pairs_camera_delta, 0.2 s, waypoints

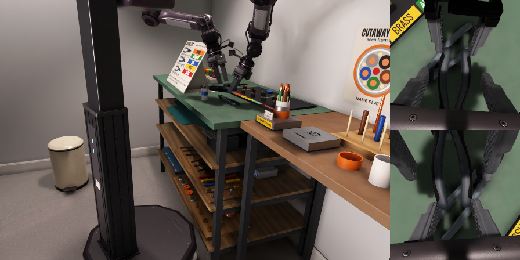R 180 -196 1286, -39 77 50, 45 -31 84, 44. L 135 -240 1294, 31 93 18, -45 31 -84, 70. Base. Camera 1187, 2 -94 -35

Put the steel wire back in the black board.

R: position x=+0 y=+0 z=+0 rotation rx=+0.0 ry=+0.1 rz=-0.1 grip=-6 | L: position x=-30 y=-32 z=+5 rotation rx=-3.7 ry=+2.5 rz=-6.9 | base forward=+0 left=+0 turn_left=+0.0
